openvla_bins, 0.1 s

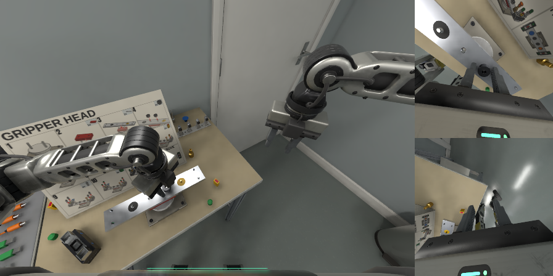R 200 20 391, 0 66 75, 91 32 -28, 42. L -127 151 427, 0 66 75, 47 -67 58, 35. Base. Head 0 49. Camera 1359, 0 -66 -75

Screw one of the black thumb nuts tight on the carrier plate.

128 128 128 128 128 128 98 128 128 128 128 128 127 0 128 128 128 128 128
